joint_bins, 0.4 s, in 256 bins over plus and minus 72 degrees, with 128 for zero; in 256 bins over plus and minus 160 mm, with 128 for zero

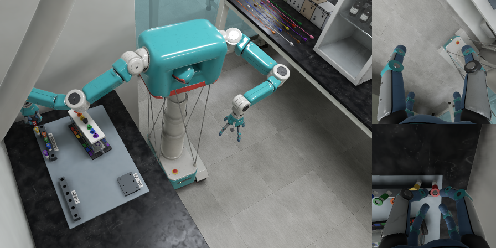R joints 19 65 146 58 116 90 -90, -102 -803 102, 0 1 -100, -75 66 1, 33, tips 0 -23 123, 23 0 123, 0 23 123, -23 0 123. L joints 67 43 -72 110 -104 87 -11, 393 138 152, 0 0 -100, 0 -100 0, 126, tips 0 73 123, 73 0 123, 0 -73 123, -73 0 123. Torso joints 508. Base. Camera 1141 -642 1483, -52 33 -79, 44 89 9

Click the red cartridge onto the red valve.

122 126 128 122 134 128 132 66 128 128 128 128 128 128 128 128 128 128 128 128 128 128 128 128 128 128 128 255 128 128 128 128 128 128 128 128 128 128 128 128 128 128 128 128
